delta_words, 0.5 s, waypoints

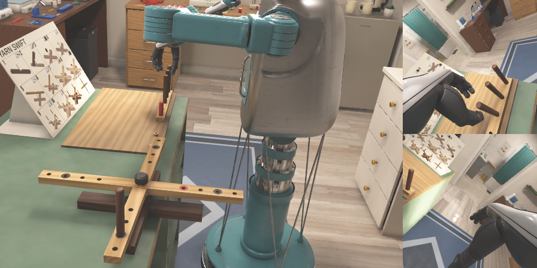R 75 420 1786, 0 100 0, -98 0 19, 96, tips 15 -12 123, 21 106 124, 4 106 125. L -89 478 1426, 0 100 0, 84 0 -55, 42, tips 15 -18 125, 24 -75 126, 7 -75 125. Base. Camera 1436, 4 46 89, 100 -8 0

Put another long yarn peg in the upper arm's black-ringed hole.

R right 0 tipaway 0t500500500i500500500 L right 1 down 49 near 1 tipaway 0 close 22t500488500i500512500m500510500 B500500500
